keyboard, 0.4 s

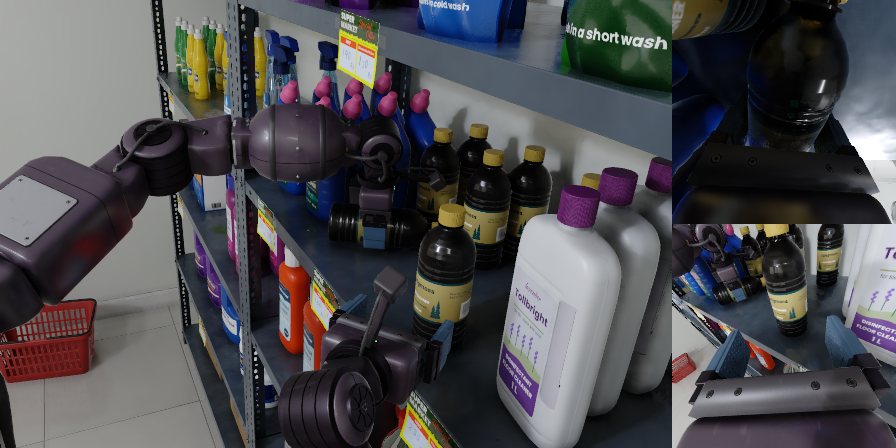R 84 392 568, 47 8 88, 88 0 -47, 94. L 87 460 971, 5 98 22, -16 22 -96, 74. Camera 492, 1 43 90, 100 -3 0

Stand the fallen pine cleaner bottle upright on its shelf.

L> x12
